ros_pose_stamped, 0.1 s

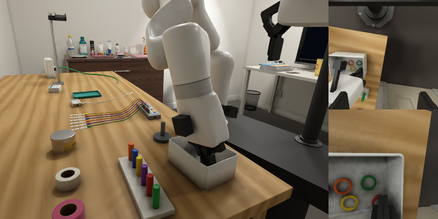R 462 -12 54, -15 26 -95, 6 97 25, 0. L 381 90 282, 0 0 -100, 0 100 0, 89. Camera 776 236 306, -57 -75 -34, -80 59 4
right_pose: {position: {x: 0.4624, y: -0.0116, z: 0.0540}, orientation: {x: -0.021, y: -0.988, z: -0.130, w: 0.077}}
right_gripper: {position: 0.0000}
left_pose: {position: {x: 0.3809, y: 0.0902, z: 0.2816}, orientation: {x: 0.000, y: 1.000, z: 0.000, w: 0.000}}
left_gripper: {position: 0.0890}

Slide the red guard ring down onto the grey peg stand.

right_pose: {position: {x: 0.4633, y: -0.0124, z: 0.0370}, orientation: {x: -0.022, y: -0.988, z: -0.131, w: 0.075}}
right_gripper: {position: 0.0004}
left_pose: {position: {x: 0.3811, y: 0.0901, z: 0.2815}, orientation: {x: 0.000, y: 1.000, z: 0.000, w: 0.000}}
